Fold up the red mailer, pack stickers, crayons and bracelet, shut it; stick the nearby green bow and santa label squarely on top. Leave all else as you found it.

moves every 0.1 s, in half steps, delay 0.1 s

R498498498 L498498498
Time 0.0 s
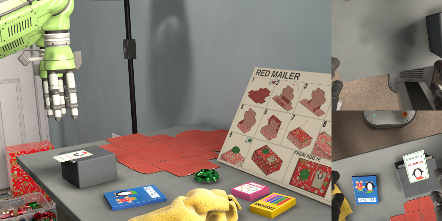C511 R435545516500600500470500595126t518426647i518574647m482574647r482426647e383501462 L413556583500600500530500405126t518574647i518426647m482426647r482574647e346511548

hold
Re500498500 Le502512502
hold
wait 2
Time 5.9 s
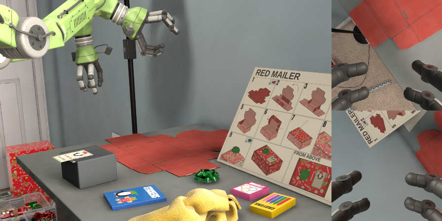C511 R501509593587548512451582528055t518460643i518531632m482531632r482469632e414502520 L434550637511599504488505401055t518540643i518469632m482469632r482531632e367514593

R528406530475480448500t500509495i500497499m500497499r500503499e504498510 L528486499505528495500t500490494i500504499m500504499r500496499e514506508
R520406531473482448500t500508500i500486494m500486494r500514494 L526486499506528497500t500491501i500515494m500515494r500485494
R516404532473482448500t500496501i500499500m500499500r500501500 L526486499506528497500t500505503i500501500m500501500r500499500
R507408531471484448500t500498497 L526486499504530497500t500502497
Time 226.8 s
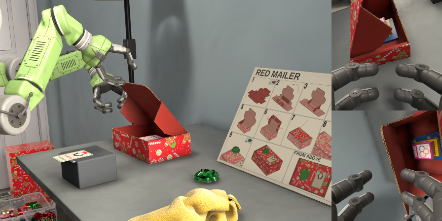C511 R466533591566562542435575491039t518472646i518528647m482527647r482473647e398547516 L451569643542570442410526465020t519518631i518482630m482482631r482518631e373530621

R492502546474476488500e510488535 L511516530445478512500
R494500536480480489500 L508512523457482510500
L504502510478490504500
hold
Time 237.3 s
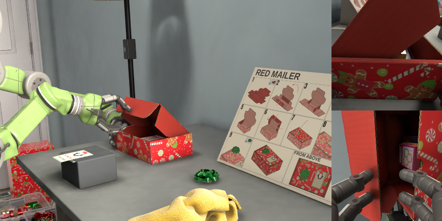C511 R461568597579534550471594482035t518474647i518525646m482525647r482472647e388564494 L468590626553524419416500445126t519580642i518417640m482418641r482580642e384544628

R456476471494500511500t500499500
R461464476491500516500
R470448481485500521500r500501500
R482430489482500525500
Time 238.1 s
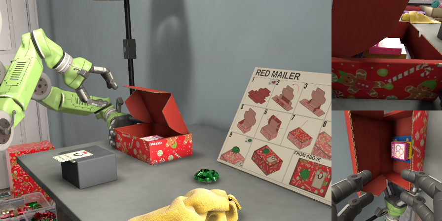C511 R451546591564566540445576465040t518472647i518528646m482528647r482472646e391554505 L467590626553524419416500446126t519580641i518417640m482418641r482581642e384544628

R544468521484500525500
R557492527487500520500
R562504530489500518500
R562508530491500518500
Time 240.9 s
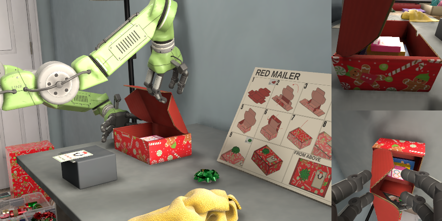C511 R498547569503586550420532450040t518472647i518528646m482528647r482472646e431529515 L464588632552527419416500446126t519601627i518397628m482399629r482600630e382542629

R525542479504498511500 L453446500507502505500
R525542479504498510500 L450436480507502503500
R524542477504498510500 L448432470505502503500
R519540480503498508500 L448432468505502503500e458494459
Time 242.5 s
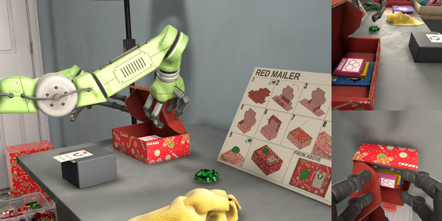C511 R494564570491584553418524448040t518472647i518528646m482528647r482472646e431535513 L444566614550537422416500446126t519601627i518397628m482399629r482600630e360544606

R483508509500500500500 L499506482i500501501
R483510505 L497510482i500503502
R484514499 L493514485i500504503
R485518495 L487520486i500504503
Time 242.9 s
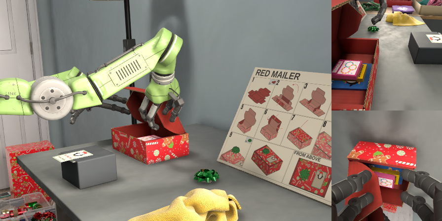C511 R491566571491584553418524448040t518472647i518528646m482528647r482472646e428537513 L444568610551537422416500445126t519601627i518397628m482399629r482600630e359545604

R486520490r500500501 L486520488
R486522490 L486520490
R488522492 L488520492
R489520494 L488522492i500501501
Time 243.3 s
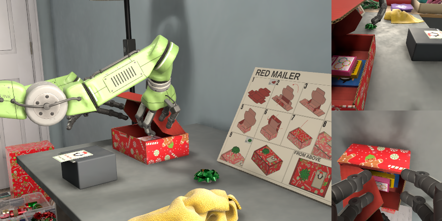C511 R488570570491584553418524448040t518472647i518528646m482528647r482472647e425540512 L442572609551537422416500445126t519601627i518399629m482399629r482600630e357547602

R491520493 L490522492
R491516493 L491518493
R493510495 Li500501501
L498502498
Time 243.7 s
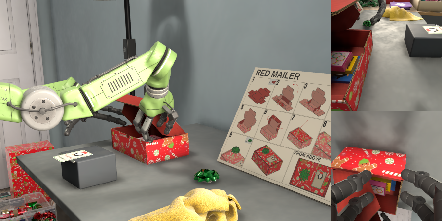C511 R487574568491584553418524448040t518472647i518528646m482528647r482472647e423543511 L440576607550537422416500446126t519601627i518398629m482399629r482600630e355549601

Rr500500499
hold
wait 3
R504492497 L498494502
R509486492 L496488511
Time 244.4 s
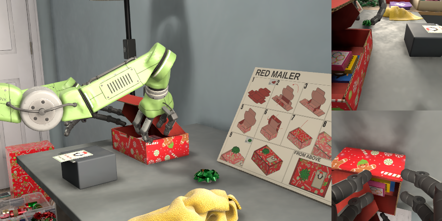C511 R486574568491584553418524448040t518472647i518528646m482528647r482472646e422543511 L440577607550537422416500446126t519601627i518397628m482399629r482600630e355549601

R516486485 L493488519
R517490479 L490490522
R518492477 L488492524
R518494475 L486492525
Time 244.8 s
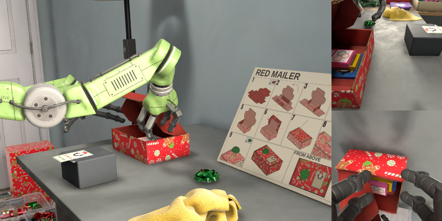C511 R490572565491584553418524448040t518472647i518528646m482528647r482472646e425541511 L438574612550537422416500446126t519601627i518398629m482399629r482600630e356547602

R509496484 L489494518i500499500
R503496493 Li500499499
hold
hold
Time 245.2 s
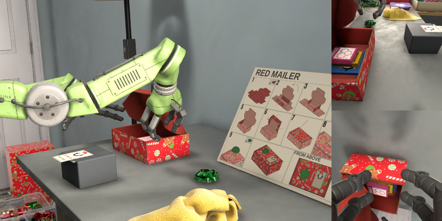C511 R492571563491584553418524448040t518472647i518528646m482528647r482472646e426540510 L437574615550537422416500446126t519601627i518398629m482399629r482600630e357546604

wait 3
R496500501 L498500500
hold
R498498500
hold
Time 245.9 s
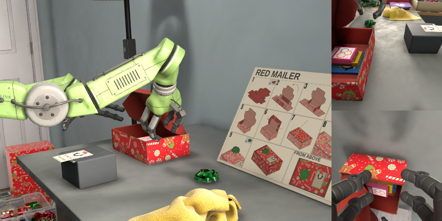C511 R492571563491584553418524448040t518472647i518528646m482528647r482472646e426540510 L437574615550537422416499446126t519601627i518398629m482399629r482600630e357546604

hold
R505454505498502490500 L518502523
R511410514495504481500 L537504546500500498500
R506388521492506477500 L546506557
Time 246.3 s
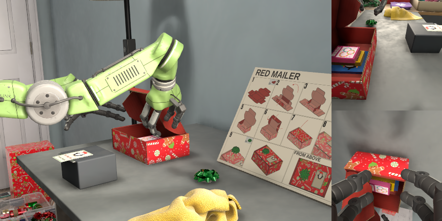C511 R493565564495585553419527449040t518472647i518528646m482528647r482472646e426539510 L439574618550537421416500446126t519601627i518398629m482399629r482600630e358546606

R490394526490506477500 L546508557498500498500
R458410530488508476500 L546506557
R429426533485510472500 L544506557500498498500
R409440536485512472500 L544508553
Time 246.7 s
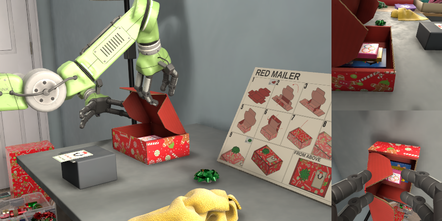C511 R489546569513588545421537451040t518472647i518528646m482528647r482472646e424532514 L449576630549535420415499447126t519601627i518398629m482399629r482600630e369543619

R406448541485512474500 L545514547500496498500
R424462552486510480500e468510536 L539530528497498496500e526488530
R450474564489508484500 L531546503495498497500
R480490572492506489500 L527550481493498497500
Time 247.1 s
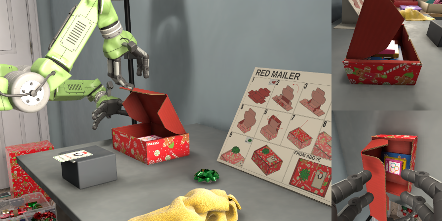C511 R473536579533588535425546453040t518472647i518528646m482528647r482472646e412534518 L458581638550532420415500447126t519601627i518398629m482399629r482600630e378539630

R498498571493504493500 L525538471495498495500
R508504570495502495500 L522530462495498497500
R510504569497502494500 L521518460497498496500
R510506569497504492500 L523512457497500496500
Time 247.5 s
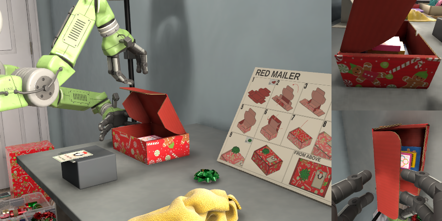C511 R473535592538588529426548453040t518472647i518528646m482528647r482472646e413533529 L463588633551527419416500446126t519601627i518398629m482399629r482600630e382542631

R509506565497504492500 L521510460495500497500
R505504542 L512506474
hold
R500500498 L499498496
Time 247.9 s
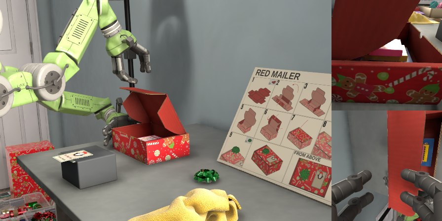C511 R475536605542587526427549453040t518472647i518528646m482528647r482472646e416531539 L467590626552524418416500446126t519601627i518398629m482399629r482600630e384544628

Lt500497502i500503502m500503502r500497502
Lt500491507i500510506m500510506r500490506
Lt500488509i500513508m500513508r500487508
Lt500488509i500513508m500513508r500488508
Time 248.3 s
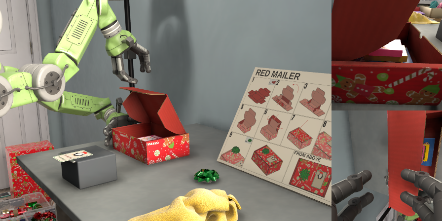C511 R475536605542587526427550453040t518472647i518528646m482528647r482472646e416531539 L467590626552524418416500446126t519595632i518404633m482405633r482594634e384544627

Lt500489508i500512508m500511507r500489507
Lt500491507i500512508m500512508r500488508
Lt500504498i500499499m500511507r500498501
Lt500499500i500506503m500504501r500495502
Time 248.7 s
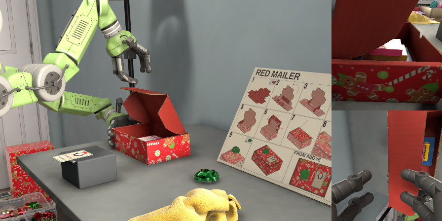C511 R475536605542587526427550453040t518472647i518528646m482528647r482472646e416531539 L467590626552524418416500446126t519585640i518413639m482416640r482584641e384544627

Lt500496501i500509504m500505502r500492503
Lt500494503i500510505m500508503r500489505
Li500511505m500510504r500488505
Lt500496502i500512505m500512505r500486506
Lt500495502i500513505m500513505r500485506
Lt500494503i500513506m500514506r500484507
Lt500493503i500514506m500516506r500482507
R499498494 Li500515506m500517506r500480507
L499496494t500492504i500517507m500519507r500478508
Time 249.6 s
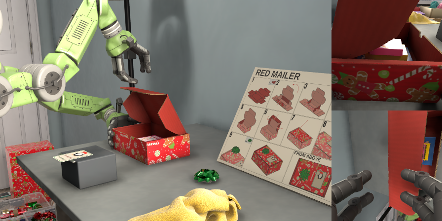C511 R475536605542587526427550453040t518472647i518528646m482528647r482472646e416531539 L467590626552524418416500446126t519584640i518418641m482419642r482584641e384544627

Lt500491504i500518507m500520507r500477508
Lt500490504i500520507m500522507r500476508
Lt500489505i500521508m500524508r500474509
Lt500489505i500522508m500525508r500472509
R501508496 Lt500488505i500523508m500527508r500471509
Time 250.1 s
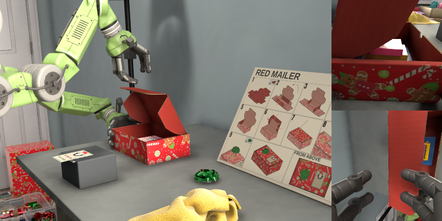C511 R475536605542587526427550453040t518472647i518528646m482528647r482472646e416531539 L467590625552524418416500446126t519583640i518419641m482419642r482583641e384544627

R503522493500502500500 Lt500487505i500525508m500528508r500469509
R503532491 Lt500486505i500526508m500530508r500467509
R498532490502502500500 Lt500485506i500528509m500532509r500466510
R494532489
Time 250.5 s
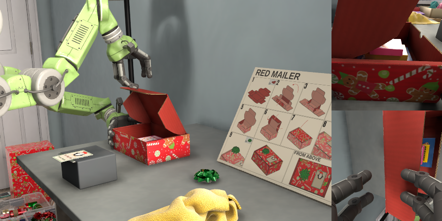C511 R475541604542587526426550454040t518472647i518528646m482527647r482472646e415534538 L467590626552524418416500446126t519582640i518419641m482420642r482583641e384544627

R490530490
R488532492
R491534493m500502500
R497534496500500498500m500503500
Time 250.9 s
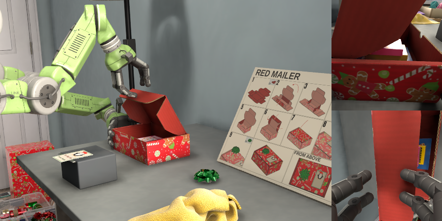C511 R474548603542587526426550455039t518472647i518527646m482526646r482472646e413539535 L467590625552524418416500446126t519582640i518419641m482420642r482583641e384544627

R502534498503500493500i500502501
R504530501500500500500
R509528503489500518500m500503501r500500501
R513534506479500532500t500501500i500503501m500501500 L500498498
